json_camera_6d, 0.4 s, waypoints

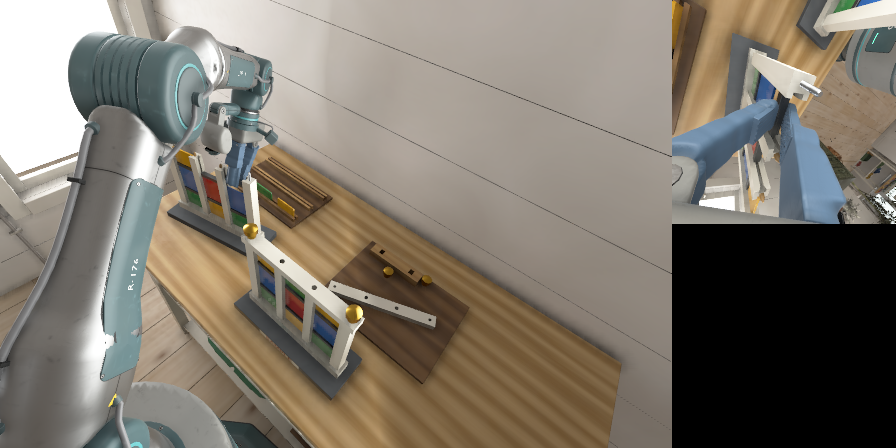R -252 -107 793, -28 87 42, -37 30 -88, 9. Base. Camera 1500, 11 -67 -73
{"arm": {"position": [-0.252, -0.107, 0.793], "rotation": [0.886, 0.399, -0.235, -0.369, 0.302, -0.879], "gripper": 0.009}, "base": [0.000, 0.000, 0.000]}

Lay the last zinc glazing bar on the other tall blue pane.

{"arm": {"position": [-0.255, -0.090, 0.813], "rotation": [0.886, 0.404, -0.229, -0.366, 0.302, -0.880], "gripper": 0.007}, "base": [0.000, 0.000, 0.000]}
